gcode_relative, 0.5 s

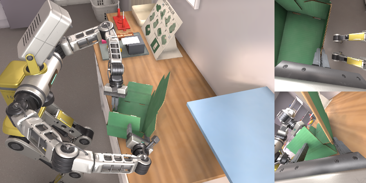R 526 -151 887, -15 95 -26, 83 -2 -55, 84. L 394 5 857, -3 -37 -93, -99 15 -2, 3. Base. Camera 567 -842 1817, -5 71 -70, 100 9 2

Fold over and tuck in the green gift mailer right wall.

T1 G91 G1 X-17.1 Y15.6 Z-6.0 A0.6 B-8.6 C-12.3 S79.2
T2 G91 G1 X-0.1 Y-0.1 Z-0.6 A0.0 B0.0 C0.0 S0.0
